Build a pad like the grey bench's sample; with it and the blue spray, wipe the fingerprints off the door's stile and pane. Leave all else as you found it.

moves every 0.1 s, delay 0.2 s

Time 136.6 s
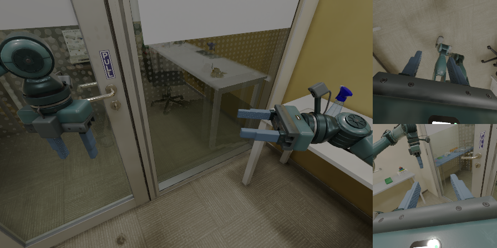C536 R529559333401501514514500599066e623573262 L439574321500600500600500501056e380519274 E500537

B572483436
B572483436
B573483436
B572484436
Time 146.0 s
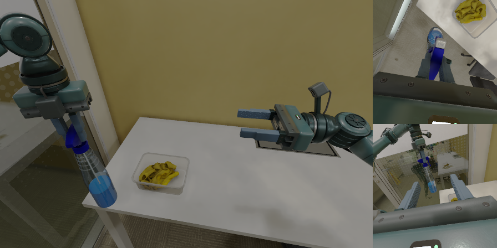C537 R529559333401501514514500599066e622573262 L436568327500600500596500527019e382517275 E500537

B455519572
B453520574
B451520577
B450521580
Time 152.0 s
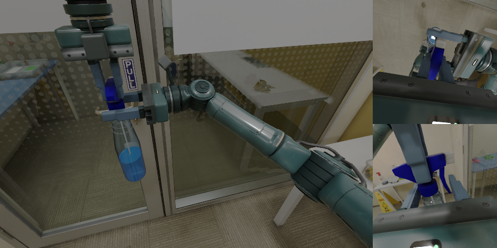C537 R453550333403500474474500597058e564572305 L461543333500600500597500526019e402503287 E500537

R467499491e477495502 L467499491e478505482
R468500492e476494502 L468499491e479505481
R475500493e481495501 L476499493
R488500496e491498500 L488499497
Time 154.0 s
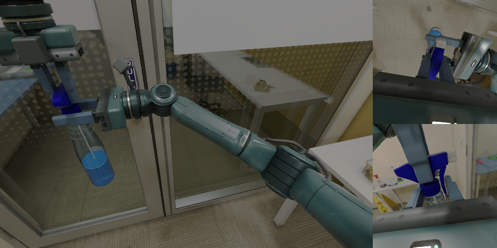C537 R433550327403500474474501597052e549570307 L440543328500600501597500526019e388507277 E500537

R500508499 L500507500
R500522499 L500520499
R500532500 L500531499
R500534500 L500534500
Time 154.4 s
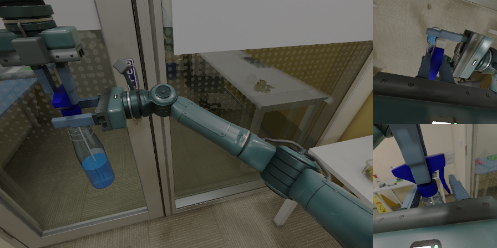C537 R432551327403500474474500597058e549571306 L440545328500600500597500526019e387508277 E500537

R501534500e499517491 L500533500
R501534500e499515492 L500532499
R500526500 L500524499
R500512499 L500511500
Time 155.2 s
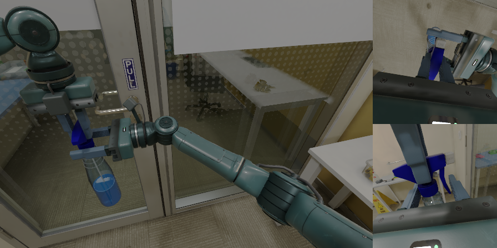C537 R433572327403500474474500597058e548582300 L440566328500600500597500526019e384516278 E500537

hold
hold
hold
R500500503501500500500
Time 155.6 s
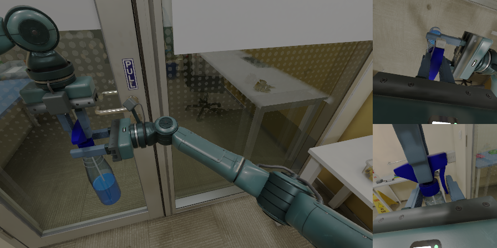C537 R433572327404500474474501596043e548582300 L440566328500600501597500526019e384516278 E500537

R500500503501500500517
hold
hold
hold
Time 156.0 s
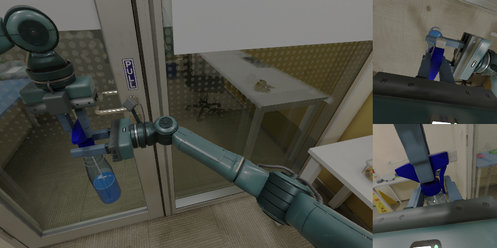C537 R433572327404500473473501596041e548582300 L440566328499600502596500526019e384516277 E500537

R507499502 L508499502
R521499505 L521499505e515491513
R532500508 L531499508
R535500508 L534499509
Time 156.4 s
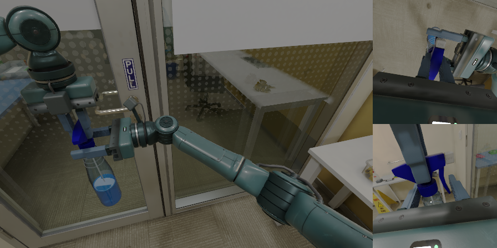C537 R434572328404500474474500596058e549582301 L441566328500600500597500526019e385516279 E500537

R533500508 L533499509
R532500508e525500499 L533499509
R525500507e519498499 L526499507
R512499503 L512499503
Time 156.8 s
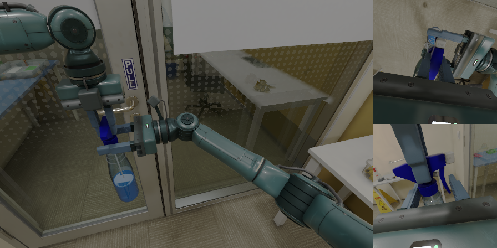C537 R448572331403500474474500597058e559584300 L455566332500600500597500526019e394512287 E500537

R502500500 L501499500
hold
R500500500500500500475
L501499500
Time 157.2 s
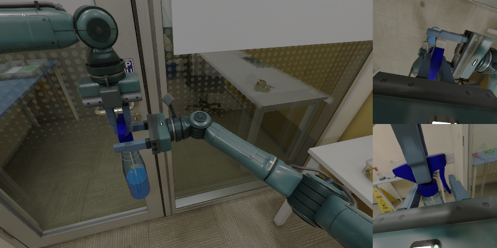C537 R454572333403500474474500597058e564584300 L462566334500600500597500526019e399511291 E500537

hold
hold
hold
hold
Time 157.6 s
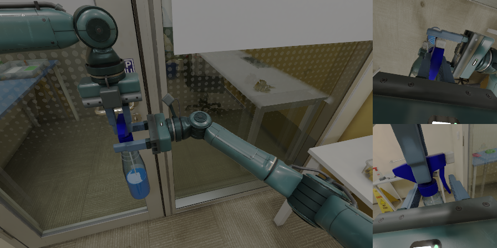C537 R454572333403500474474500597058e564584300 L462566334500600500597500526019e399511291 E500537

hold
hold
hold
hold
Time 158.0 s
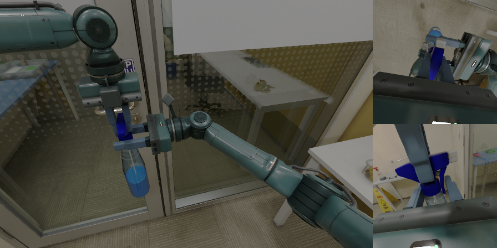C537 R454572333404500473473500596042e564584300 L462566334500600502597500526019e399511291 E500537

hold
hold
R500500502501501500528
hold
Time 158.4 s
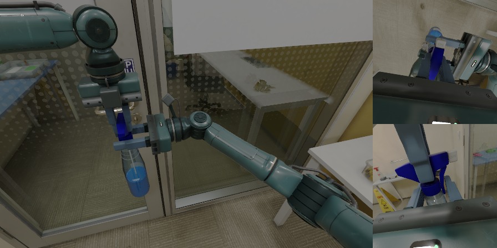C537 R454572333404500473473501596041e565584300 L462566334500600502597500526019e399511291 E500537

hold
hold
hold
hold
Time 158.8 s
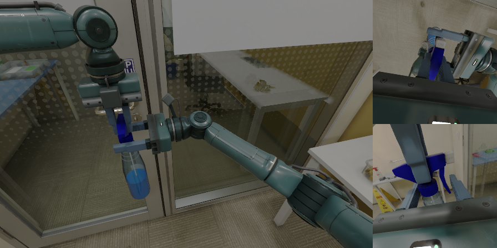C537 R454572333403500474474500597066e565583300 L462566334500600500597500526019e399511291 E500537

R512500503
R533500509
R548499511499500500488
R551499509498501499500e535497493
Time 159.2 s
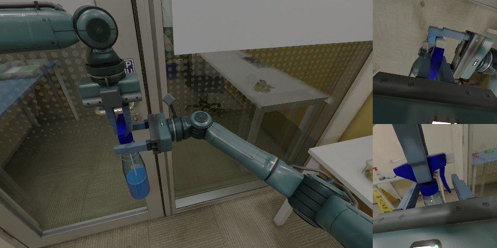C537 R456572334403500474474500597069e566584299 L462566334500600500597500526019e400511291 E500537

R547500505495506494500e544492491 L493499498
R543500501490513487500e555483487 L481500495
R540501496486518482500 L473501493
R540500493485520481500 L471501493
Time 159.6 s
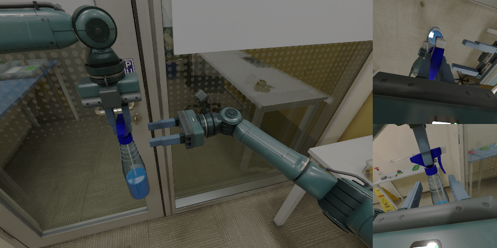C537 R477572338402503478479504598057e582582296 L461566333500600500597500526019e398511290 E500537

R541500492484520480500 L471502493e480504483
R541500492484520480500 L471502493500499501500e481504482
R541500492484520480500 L471501493e482506482
R542501491484520480500 L471501493e482508482
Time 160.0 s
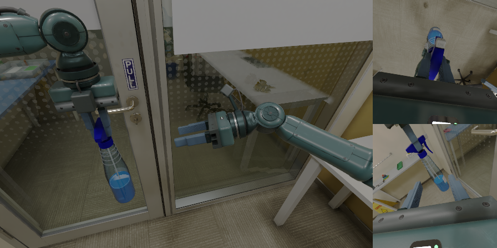C537 R495573335405530503512527595057e607567289 L449567330500600500597500526019e389514283 E500537

R543501490484520481500 L478500495e486507486
R543500489484520481500 L490500497e494502493
R544500489483520480500
R544500488483520480500
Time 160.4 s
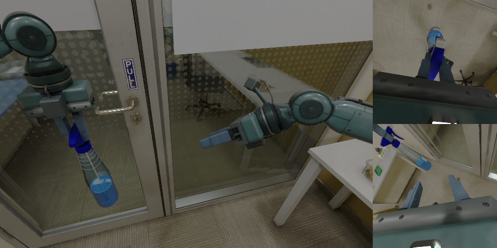C537 R513573332422559520549538578057e620548280 L437568328500600500596500527019e382517276 E500537

R544500487484520480500
R544499486484520479500
R544499486483520479500
R544499486483520480500e498485501
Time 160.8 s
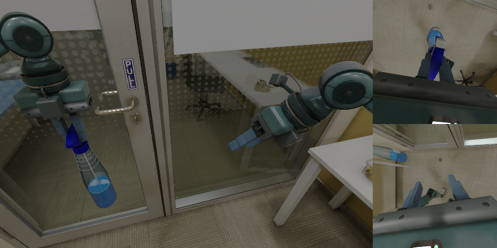C537 R533573327451584523580534549057e623539275 L436568327499600500596501527019e382517276 E500537

R544498485483520480500e498485501
R544497483483520480500
R534497486487515484500
R515498494493507492500
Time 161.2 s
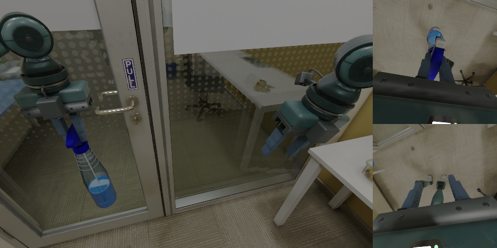C537 R553572321484598511598514515057e623533274 L436568327499600500596500527019e382517276 E500537

R503500498
hold
hold
B501499498
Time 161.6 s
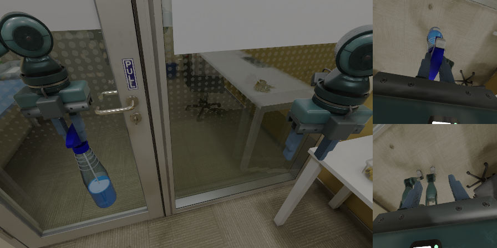C537 R562571317500600501600500500057e622531275 L437568327499600500596501527019e382517276 E500537

B505498493
B510495485
B514492476
B519489468
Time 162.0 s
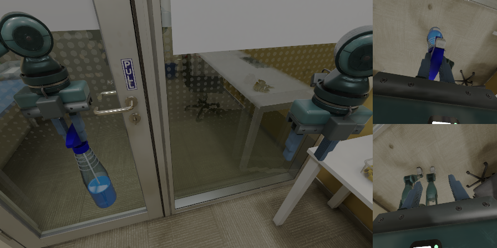C536 R562571317500600500600500501057e623531275 L437568328500600500596500527019e382517276 E500537

B523487461
B528485455
B532482448
B535480442
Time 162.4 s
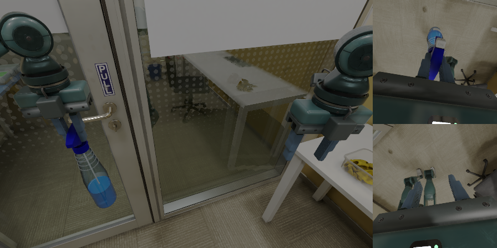C536 R561571317500600500600500501057e622531275 L437568328499600500596500527019e382517276 E500537

B537478436
B540476431
B543474427
B546472424
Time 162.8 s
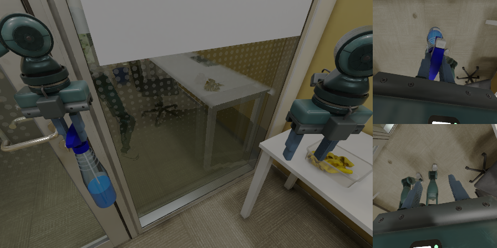C537 R562571317500600500600500501057e623531275 L437568327499600500596501527019e382517276 E500537

B547472422
R501500500 B547471420
B548470417
B548471418
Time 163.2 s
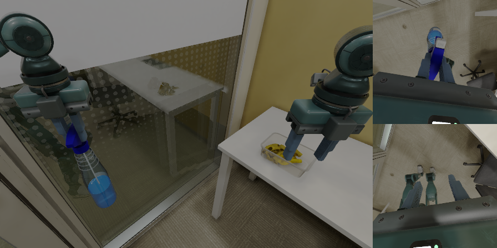C537 R561571317500600500600500501057e622531275 L437568327499600500596501527019e382517275 E500537

B547471419
B547471421
B545472423
B544474425
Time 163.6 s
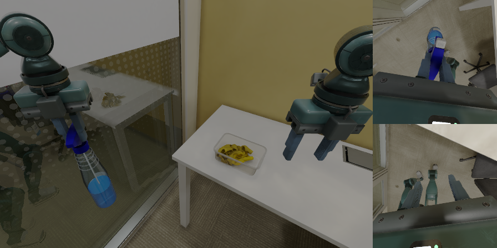C537 R562571317500600500600500501057e623531275 L437568327499600500596501527019e382517275 E500537

B542475429
B540476433
B537478438
B534481443
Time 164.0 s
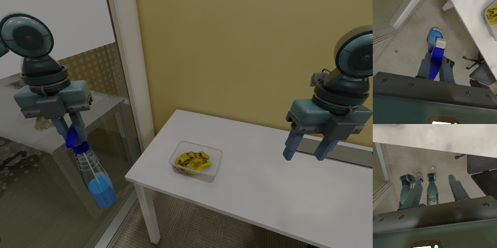C537 R561571317500600500600500501057e622531275 L437568327499600500596501527019e382517276 E500537

B530483450
B525485457
B521488464
B517491471
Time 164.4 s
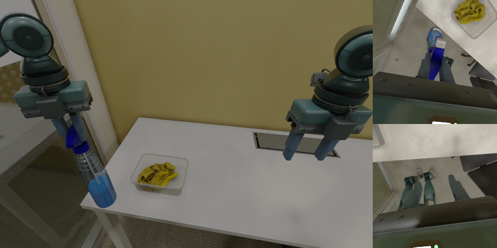C537 R561571317500600500600500501057e622531275 L437568327499600500596501527019e382517275 E500537

L499499499500500499500 B513493479
B508496487
hold
hold
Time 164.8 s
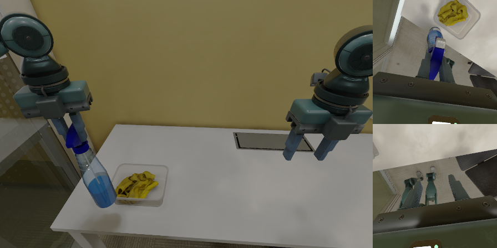C537 R561571317500600500600500501057e622531275 L436568327500600500596500527019e382517275 E500537

hold
hold
hold
hold
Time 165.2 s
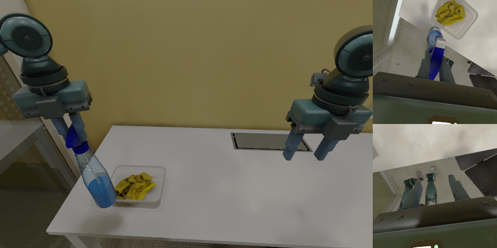C537 R562571317500600500600500501057e623531275 L437568328500600500596500527019e382517276 E500537

hold
L516504510500492500500
L532510520500483500500
L539512524500480501500
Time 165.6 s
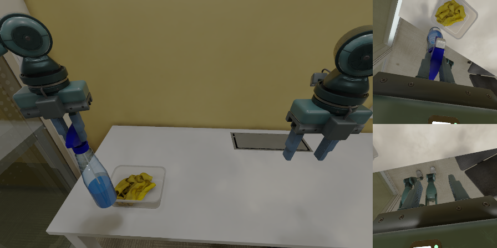C537 R561571317500600500600500501057e622531275 L436568327500600500596500527019e382517275 E500537

L538512524500480501500
L537512523500481500500e534497528
L535513523500481500500e534498525
L529516519501484500500e529502520
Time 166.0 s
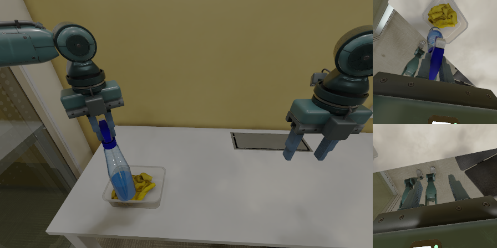C537 R561571317500600500600500501057e622531275 L452573337500600500586501552019e394515288 E500537

L521521513501489500500e520507515
L511528507500494500500e511510510
L503532502
L500533500
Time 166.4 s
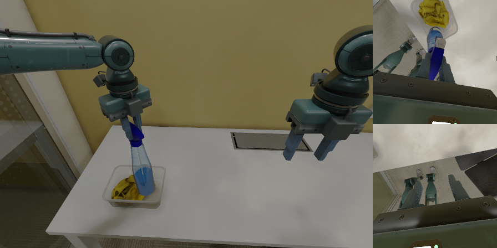C537 R561571317500600500600500501057e622531275 L464580345500600500571500570019e406516298 E500537

L500530499
L500522499
L500513499
L500505499
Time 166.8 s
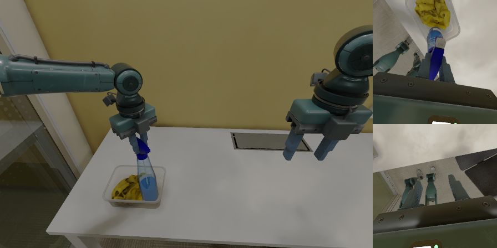C537 R561571317500600500600500501057e622531275 L465595346500600500570500572019e408522301 E500537

L500501500
hold
hold
L500501500500500500531
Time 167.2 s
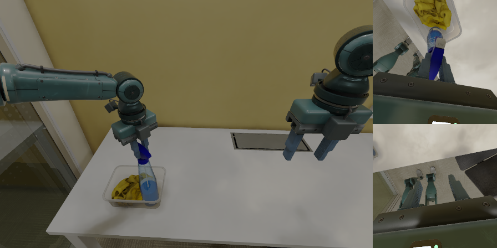C537 R561571317500600500600500501057e622531275 L465598346500600500570500571019e408524301 E500537

hold
hold
hold
hold
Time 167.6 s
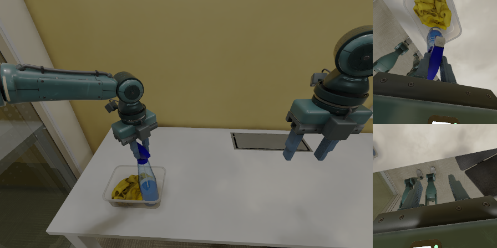C537 R561571317500600500600500501057e622531275 L465599346500600500570500571027e408524301 E500537

hold
L500497500
L500481500
L498464498500501500500e497482493
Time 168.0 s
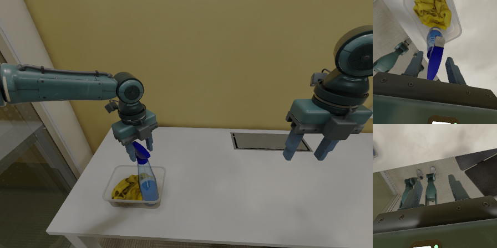C537 R561571317500600500600500501057e622531275 L465599346500600500570500571050e408524301 E500537

L491462491500508500500e489481488
L483471484500515500500e480487484
L474478477500522500500e471492478
L469483471500526500500e465497473
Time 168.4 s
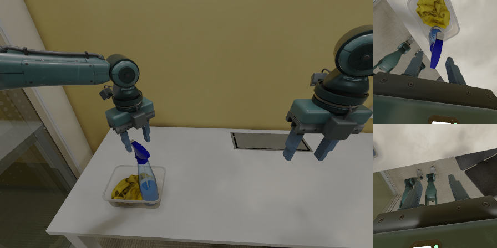C537 R561571317500600500600500501057e622531275 L464587344500600500573500568050e405518298 E500537

L467484469500528499500e464500470
L467485469500529499500
L467485469500529500500
L469486471499527500500
